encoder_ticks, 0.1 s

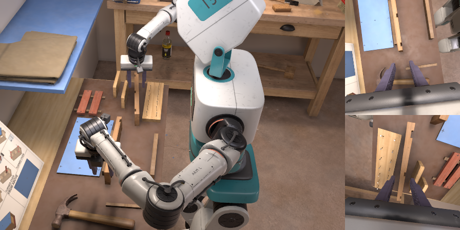R joints 114 63 -113 126 -91 95 -36, 368 -328 965, 2 -26 -97, 100 10 0, 48. L joints 107 58 -100 110 109 -79 -40, 425 201 1001, 0 -26 -97, -100 2 0, 44. Torso joints 370. Base. Camera 235 1003 1974, -2 -75 -66, -100 -3 6
3344,2768,763,3481,1014,3131,1643,48,3265,2705,905,3305,3292,1152,1592,44,370,0,0,2048

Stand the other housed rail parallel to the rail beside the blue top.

3344,2768,763,3481,1014,3131,1644,35,3265,2705,905,3305,3292,1152,1592,44,370,0,0,2048
